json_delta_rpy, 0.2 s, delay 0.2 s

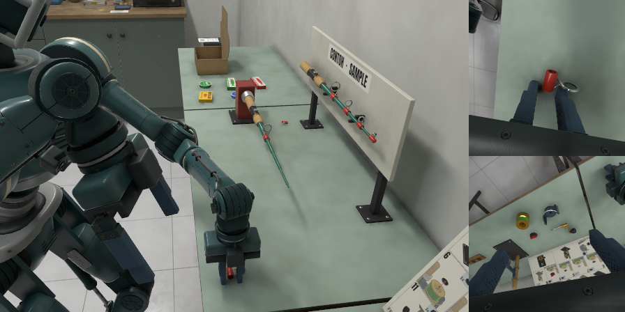R 416 -332 1158, 39 0 -92, 0 100 0, 110. L 487 -97 832, 0 0 -100, 96 27 0, 25. Base. Camera 549 -693 1505, -9 85 -52, 99 11 2

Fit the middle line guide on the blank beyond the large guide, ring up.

{"left": {"grip": 0.17}}
